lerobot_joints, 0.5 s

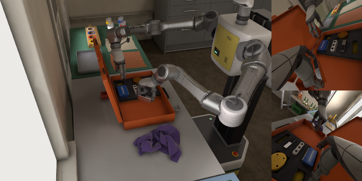R joints 69 38 -45 75 98 -80 -45, 728 -109 143, 0 0 -100, -1 100 0, 104, tips 9 -10 133, 26 112 135, 6 112 136, -11 43 71. L joints 59 56 -59 119 57 -62 37, 637 122 121, 3 -1 -100, -76 65 -3, 53, tips 11 -4 134, 17 -97 136, 7 -48 68, -11 -47 60. Torso joints 662. Base. Camera 927 1069 938, -19 -76 -62, -97 24 0
{"right_j1.pos": 69.3, "right_j2.pos": 38.2, "right_j3.pos": -45.3, "right_j4.pos": 75.1, "right_j5.pos": 98.5, "right_j6.pos": -80.0, "right_j7.pos": -45.4, "right_grip.pos": 100, "right_thumb_x.pos": 8.7, "right_thumb_y.pos": -10.1, "right_thumb_z.pos": 133.0, "right_index_x.pos": 25.6, "right_index_y.pos": 112.0, "right_index_z.pos": 134.9, "right_middle_x.pos": 6.5, "right_middle_y.pos": 112.5, "right_middle_z.pos": 135.6, "right_ring_x.pos": -10.6, "right_ring_y.pos": 43.5, "right_ring_z.pos": 71.4, "left_j1.pos": 59.0, "left_j2.pos": 56.2, "left_j3.pos": -58.7, "left_j4.pos": 119.5, "left_j5.pos": 56.5, "left_j6.pos": -61.7, "left_j7.pos": 36.5, "left_grip.pos": 51, "left_thumb_x.pos": 10.9, "left_thumb_y.pos": -3.8, "left_thumb_z.pos": 133.9, "left_index_x.pos": 16.7, "left_index_y.pos": -97.4, "left_index_z.pos": 135.7, "left_middle_x.pos": 7.2, "left_middle_y.pos": -48.5, "left_middle_z.pos": 67.8, "left_ring_x.pos": -10.7, "left_ring_y.pos": -47.1, "left_ring_z.pos": 60.1, "t1.pos": 662.1, "forward.pos": 0.0, "left.pos": 0.0, "turn_left.pos": 0.0}

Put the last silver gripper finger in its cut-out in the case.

{"right_j1.pos": 69.3, "right_j2.pos": 38.3, "right_j3.pos": -45.3, "right_j4.pos": 75.2, "right_j5.pos": 98.5, "right_j6.pos": -80.0, "right_j7.pos": -45.4, "right_grip.pos": 100, "right_thumb_x.pos": 9.2, "right_thumb_y.pos": -10.3, "right_thumb_z.pos": 133.2, "right_index_x.pos": 25.5, "right_index_y.pos": 112.0, "right_index_z.pos": 134.9, "right_middle_x.pos": 6.4, "right_middle_y.pos": 112.5, "right_middle_z.pos": 135.6, "right_ring_x.pos": -10.6, "right_ring_y.pos": 43.5, "right_ring_z.pos": 71.5, "left_j1.pos": 63.2, "left_j2.pos": 50.5, "left_j3.pos": -60.9, "left_j4.pos": 120.7, "left_j5.pos": 66.3, "left_j6.pos": -59.0, "left_j7.pos": 21.2, "left_grip.pos": 36, "left_thumb_x.pos": 11.8, "left_thumb_y.pos": -33.8, "left_thumb_z.pos": 131.9, "left_index_x.pos": 18.3, "left_index_y.pos": -67.4, "left_index_z.pos": 133.6, "left_middle_x.pos": 7.2, "left_middle_y.pos": -47.7, "left_middle_z.pos": 68.4, "left_ring_x.pos": -10.7, "left_ring_y.pos": -47.2, "left_ring_z.pos": 60.1, "t1.pos": 662.1, "forward.pos": 0.0, "left.pos": 0.0, "turn_left.pos": 0.0}
